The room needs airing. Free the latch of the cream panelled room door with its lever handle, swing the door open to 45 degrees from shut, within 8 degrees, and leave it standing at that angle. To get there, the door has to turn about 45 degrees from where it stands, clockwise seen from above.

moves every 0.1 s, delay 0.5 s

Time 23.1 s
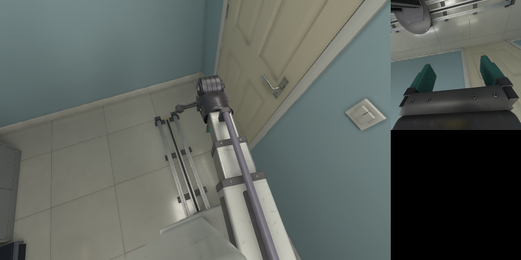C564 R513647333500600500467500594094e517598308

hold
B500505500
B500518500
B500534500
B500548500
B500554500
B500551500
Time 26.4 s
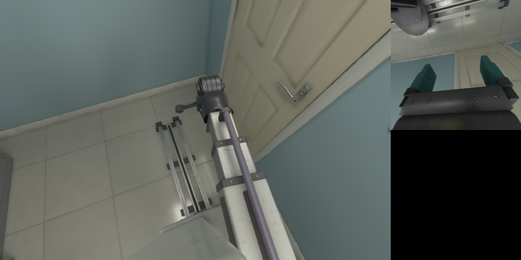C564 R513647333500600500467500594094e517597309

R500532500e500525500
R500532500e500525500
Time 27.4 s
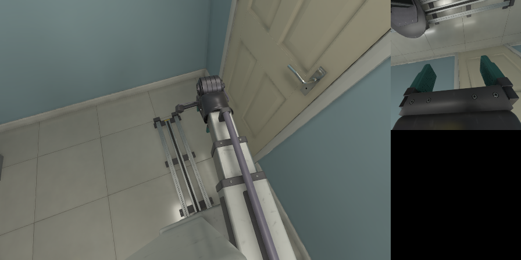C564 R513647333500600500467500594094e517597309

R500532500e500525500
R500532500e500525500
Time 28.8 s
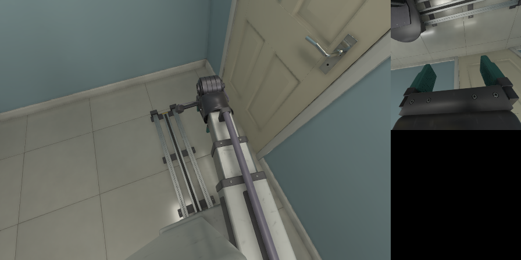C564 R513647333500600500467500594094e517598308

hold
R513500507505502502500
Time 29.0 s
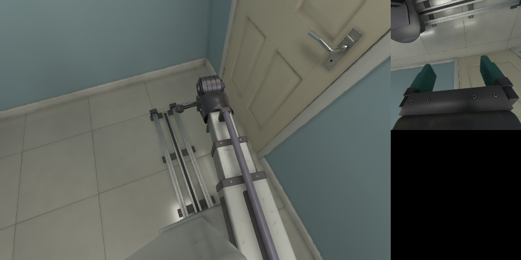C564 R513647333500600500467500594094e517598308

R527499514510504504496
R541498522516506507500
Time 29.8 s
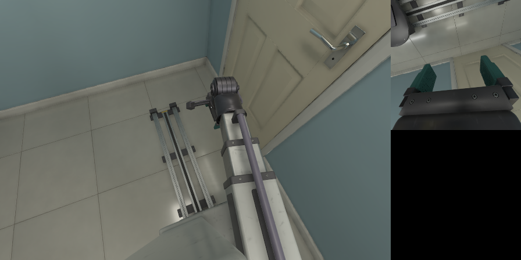C564 R526646340493598518474481595089e531598306

R558460533535507500496
R556455532536508498500
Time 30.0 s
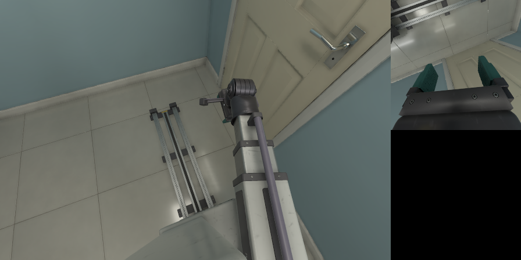C564 R534644345489595531478468592082e536598305

R554451531536510496496
R551449530535512494500
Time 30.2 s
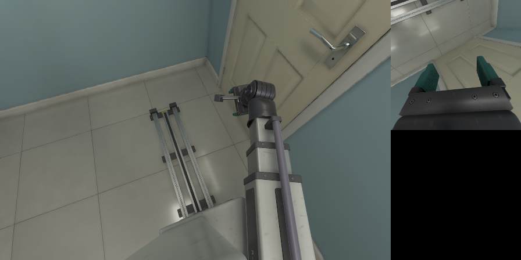C564 R546640351486585550483448584077e547598302

R549449528533515492496
R544453525529517492500
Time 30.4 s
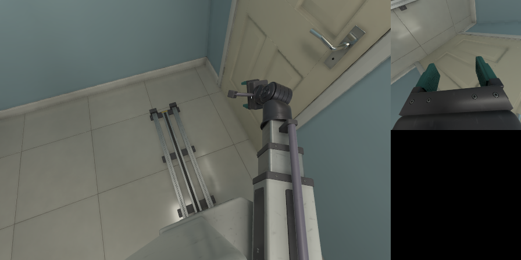C564 R557633357487572568487431571073e556598300

R538457522526517492500
R536461521522519493495
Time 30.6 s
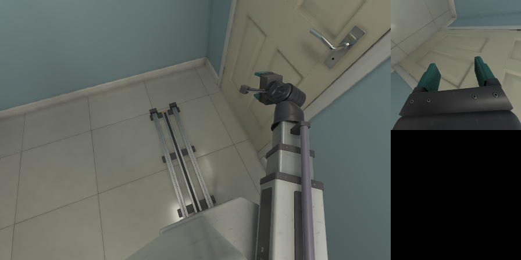C564 R567625363492555583489416554069e563598299

R537466521519525493500
R537473522515529495500
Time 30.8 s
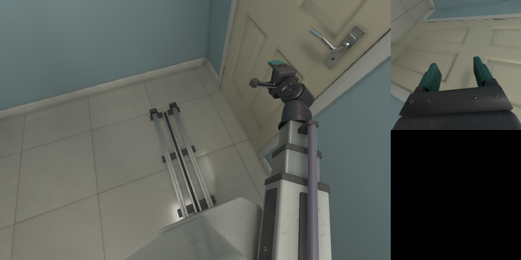C564 R577615369501536593489407535065e568598299

R530489520507530497500
R522501515499526500500
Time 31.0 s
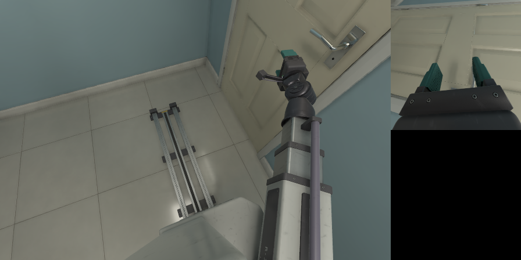C564 R585607373513518598487403520065e571598301

R514508510495519502500
R508507506496512502500
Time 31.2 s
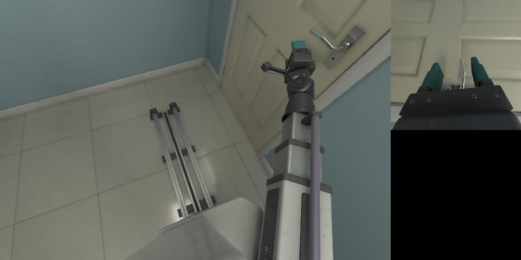C564 R592600377525504597484402508060e572598305

R505504505
hold
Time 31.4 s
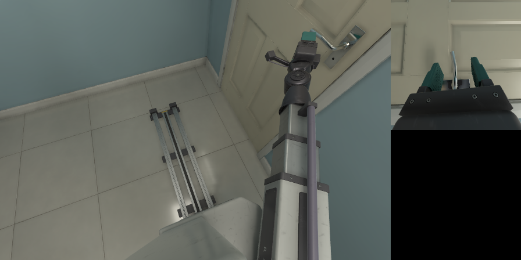C564 R601595382548494588482402503060e570598315

R502500502500501500500
hold
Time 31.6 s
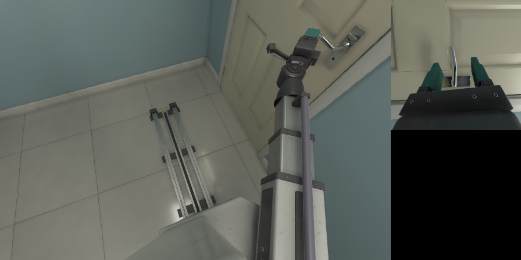C564 R604597384560497580483402509060e569598321

hold
hold
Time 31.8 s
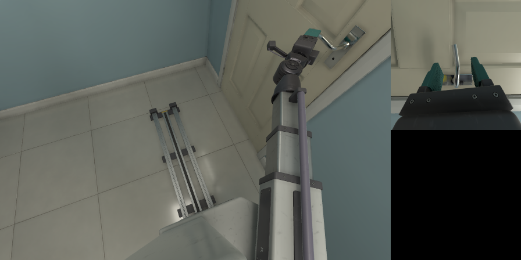C564 R605597385563499578485402511060e568598322

R507499509500500500488
R515499519501500500478
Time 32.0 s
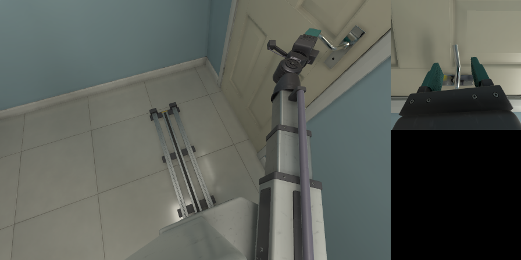C564 R605598385563499577485402511060e568598323

R522499527
R522498528501499500470
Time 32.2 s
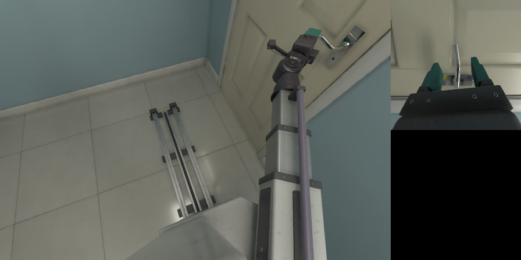C564 R605598385564499577485402511060e568598324

R519498524
R515499519
R509500511
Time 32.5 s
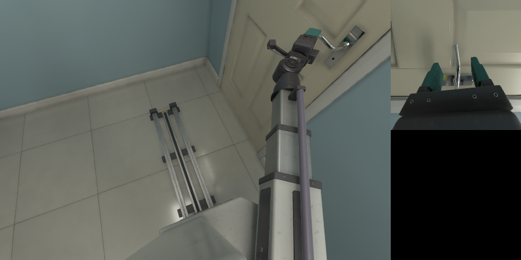C564 R606597386564499577485402511060e569598324

hold
hold
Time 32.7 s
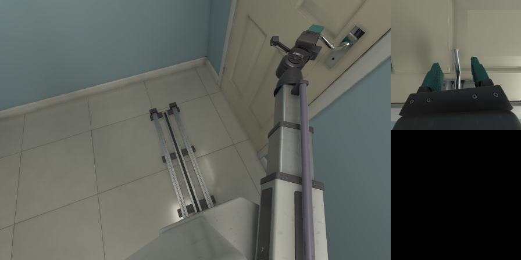C564 R610597391564498577485402511060e572598330

R499500499500500500470
hold
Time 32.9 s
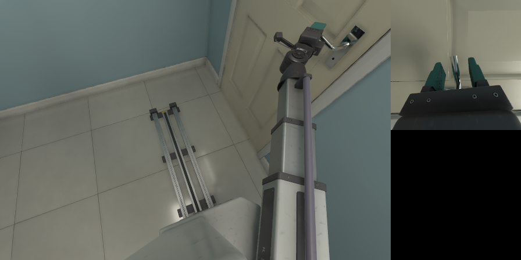C564 R614597396563498577485402510045e576598334

R500500500
hold
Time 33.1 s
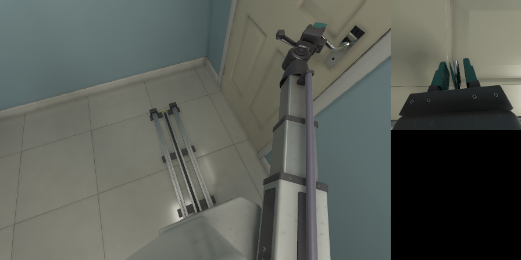C564 R616597399563498577485402510030e578598337

hold
hold
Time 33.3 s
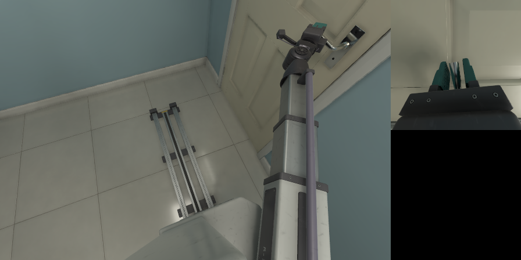C564 R617597399563498577485402510030e578598337

hold
hold
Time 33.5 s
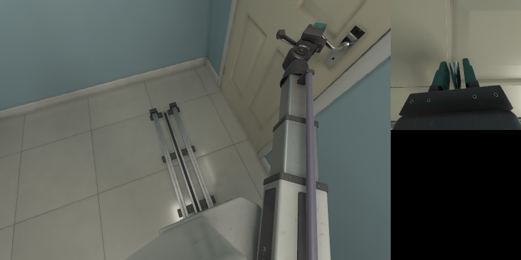C564 R617597399563498577485402510029e578598337

R500504500496500498500
R500508500491500496500
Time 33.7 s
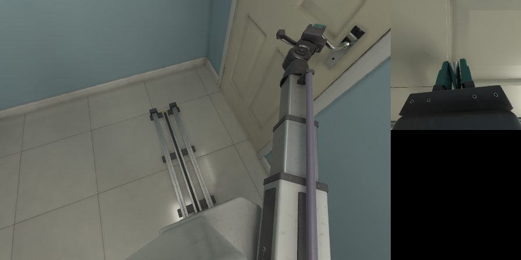C564 R617597399563498577484402510016e578598337

R500512499487500495500
R500515499484500494500
